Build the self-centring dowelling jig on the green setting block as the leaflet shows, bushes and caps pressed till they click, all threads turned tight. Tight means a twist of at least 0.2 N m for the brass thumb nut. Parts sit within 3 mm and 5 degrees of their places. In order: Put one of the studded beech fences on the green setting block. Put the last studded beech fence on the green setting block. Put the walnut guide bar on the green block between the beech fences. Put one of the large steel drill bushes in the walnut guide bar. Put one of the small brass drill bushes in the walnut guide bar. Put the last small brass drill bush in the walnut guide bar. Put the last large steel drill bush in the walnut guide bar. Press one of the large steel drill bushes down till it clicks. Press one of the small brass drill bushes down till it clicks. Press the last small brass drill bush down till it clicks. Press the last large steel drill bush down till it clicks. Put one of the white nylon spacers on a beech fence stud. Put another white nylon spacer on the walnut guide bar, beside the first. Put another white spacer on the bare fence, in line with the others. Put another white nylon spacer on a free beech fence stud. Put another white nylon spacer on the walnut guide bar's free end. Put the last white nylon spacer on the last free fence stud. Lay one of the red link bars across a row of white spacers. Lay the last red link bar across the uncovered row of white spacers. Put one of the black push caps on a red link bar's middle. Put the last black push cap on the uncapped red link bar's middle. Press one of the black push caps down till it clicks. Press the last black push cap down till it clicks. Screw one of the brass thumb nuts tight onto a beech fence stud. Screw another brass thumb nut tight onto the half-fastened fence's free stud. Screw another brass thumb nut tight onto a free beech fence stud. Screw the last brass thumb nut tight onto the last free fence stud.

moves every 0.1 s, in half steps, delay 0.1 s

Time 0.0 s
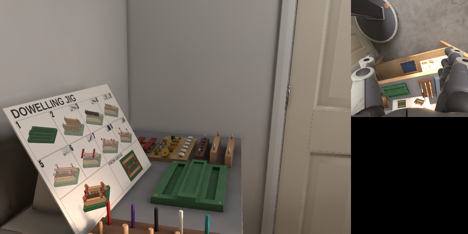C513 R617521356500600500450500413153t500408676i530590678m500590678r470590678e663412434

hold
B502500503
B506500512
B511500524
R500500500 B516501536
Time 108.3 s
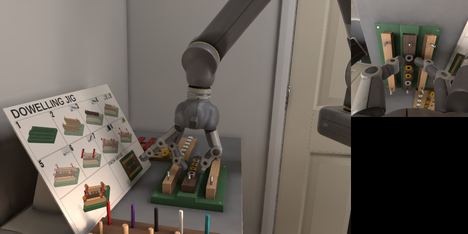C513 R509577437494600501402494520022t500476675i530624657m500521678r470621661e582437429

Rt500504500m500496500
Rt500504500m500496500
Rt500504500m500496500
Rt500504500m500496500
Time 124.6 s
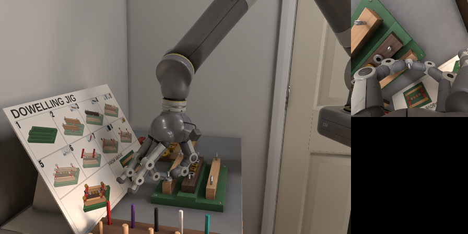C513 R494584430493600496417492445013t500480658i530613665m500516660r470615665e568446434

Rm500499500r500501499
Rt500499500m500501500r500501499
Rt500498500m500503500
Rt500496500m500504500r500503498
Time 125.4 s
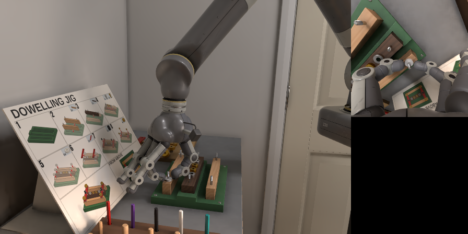C513 R494584430493600496417492445019t500477658i530617663m500520660r470613666e568446434

R500488500i500505496r500505496
R501476503r500508493
R502464511i500501499
R504456525
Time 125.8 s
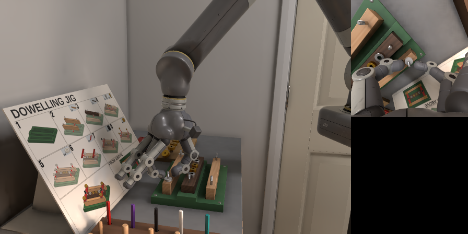C513 R494581431493600496417492445020t500477658i530624658m500520660r470621660e571443435

R507462547500502500500
R511472565500504500500r500501499
R514484586501506498500
R518494600501506498500
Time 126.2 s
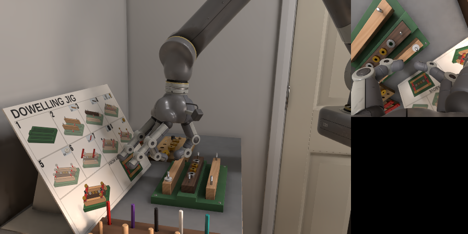C513 R495574440493600496416492447020t500477658i530624657m500520660r470624657e575440439

R516498603500506500500
R518500604500506500500
R516500603501506498500
R516500603501508498500e495502532
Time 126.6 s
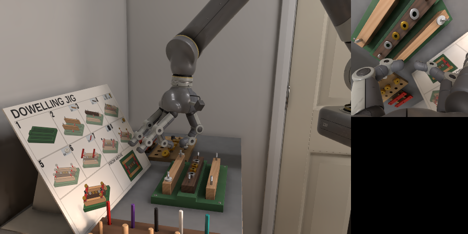C513 R500573465493600496413492451020t500477658i530624657m500520660r470624657e576438451

R516500603501508498500
R519500602501508498500
R518500604500508500500
R516500603502508501500
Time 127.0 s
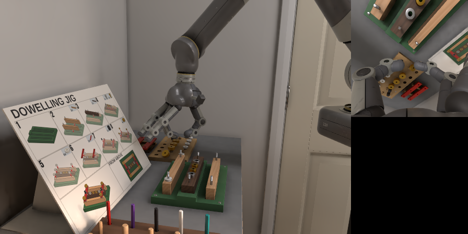C513 R503573486494600497411493456020t500477658i530624657m500520660r470624657e575438457

R517500602503508499500
R517500602501508498500
R518500604500508500500
R518500604500506500500
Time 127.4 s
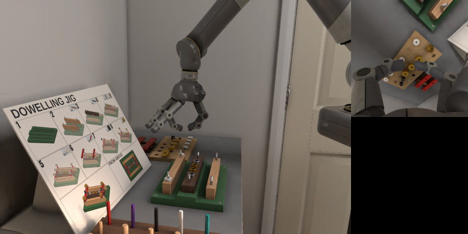C513 R507573512495600497408494462020t500477658i530624657m500520660r470624657e573441470

R517502602503506499500
R517506597503506499500
R514514586500506500500
R513524572500504500500
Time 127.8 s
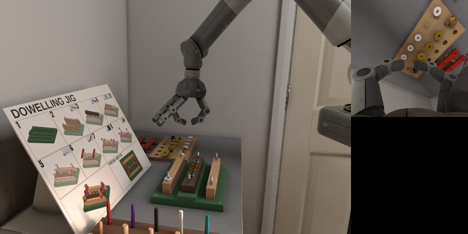C513 R511574531495600498406495465020t500477658i530624657m500520660r470624657e571445478

R508538554502502501500
R506548536502502501500
R503544520502502501500e480526514
R502532507
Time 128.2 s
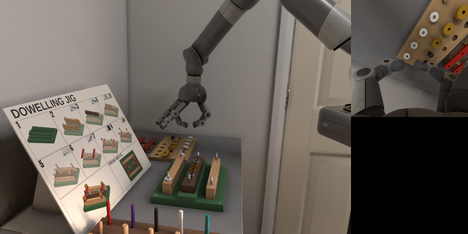C513 R513581544495600498406495468020t500477658i530624657m500520660r470624657e568452487

R498516499
hold
R502500501
hold
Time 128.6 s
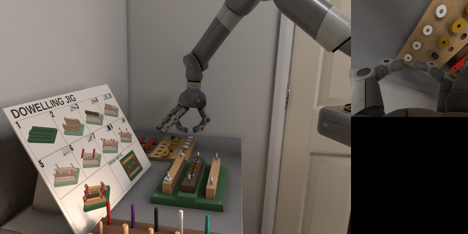C513 R513586545495600498405495468020t500477658i530624657m500520660r470624657e566454488

hold
R501506498
R501514498
R502520501
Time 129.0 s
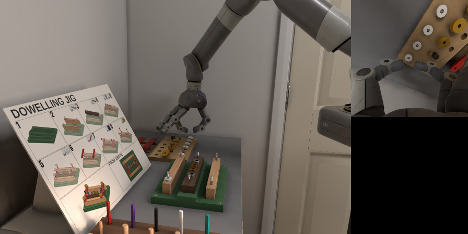C513 R513587545495600498405495468020t500477658i530624657m500520660r470624657e566455488

R502522501
R500518500
R498514499
hold
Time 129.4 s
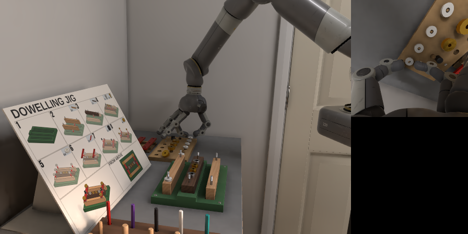C513 R513591545495600498405495468020t500477658i530624657m500520660r470624657e565457489

hold
hold
R501500498t500504500m500496500
Rt500505500m500495500
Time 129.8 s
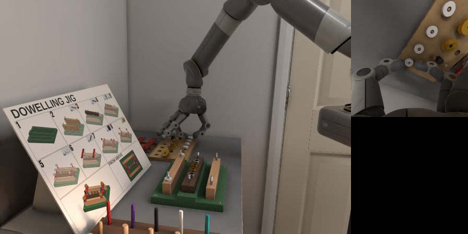C513 R513592545495600498405495468020t500477658i530624657m500520660r470624657e564457489

Rt500505500m500495500
Rt500504500m500495500
Rt500499500m500495500
Rt500500499i500499501m500498499r500499501
R500500500i500495504m500498498r500495504
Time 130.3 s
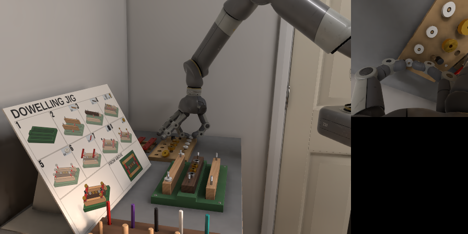C513 R513592545495600498405495468011t500481658i530624657m500515661r470624657e564457489

R502494501t500503499i500493506m500497498r500493506
R500482500i500492506r500493506
R499464497i500494505r500494505
R498450493
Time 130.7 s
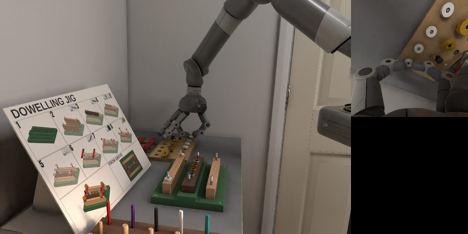C513 R513590545495600498405495468011t500480658i530618662m500515660r470619662e565456489

R500442481i500497502r500497502
R501442468
R498452453
R496468439
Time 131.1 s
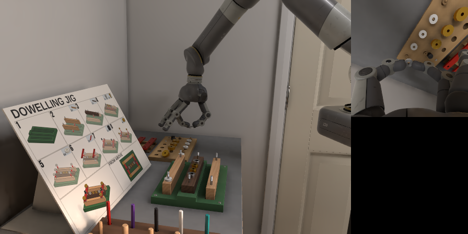C513 R513578541494600499405494468011t500481658i530613666m500515660r470614666e569449484

R495482424
R495492413
R494496402
R494498398497500501500
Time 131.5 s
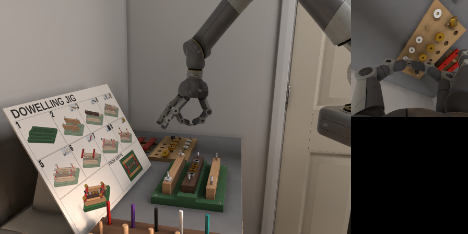C513 R512573525495600499405494468011t500481658i530613666m500515660r470614666e573442474

R494500396
R494500396e510484446
R495500394500500500500
R495500394
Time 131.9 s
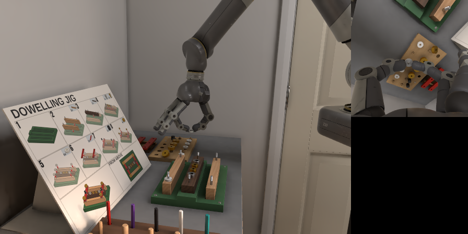C513 R511573502494600498405493468011t500481658i530613666m500515660r470614666e576438463

R494500396
R494500396
R494500396
R494500396497500501500
